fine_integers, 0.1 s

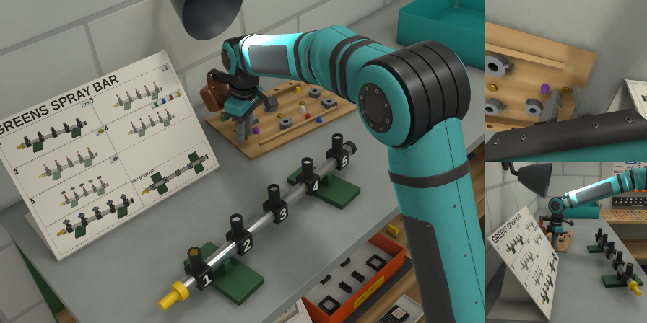R 856 -20 26, 10 6 -99, -52 85 0, 27. Base. Camera -133 446 782, 72 -33 -61, -49 -87 -10
85609,-1980,2625,-8264,29151,498,2658,0,0,0

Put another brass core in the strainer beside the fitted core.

85621,-1995,2326,-8263,29142,495,2658,-10,9,0
